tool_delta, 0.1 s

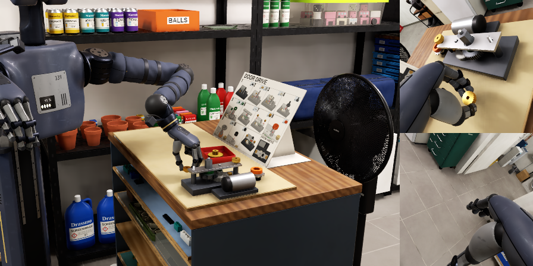R -373 284 910, 0 100 0, 82 0 -58, 96, tips 15 -12 123, 21 106 124, 4 106 125, -13 107 122, -28 104 102. L -41 544 1415, 0 100 1, -96 0 27, 17, tips 15 -31 124, 23 -64 125, 6 -63 125, -10 -41 58, -22 -40 52. Base. Camera 590, 0 29 96, 100 0 0

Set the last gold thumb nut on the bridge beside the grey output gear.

R500500500 L526485467500500500485t502479492i498513496m500510496r500499498l500500500 B500500500
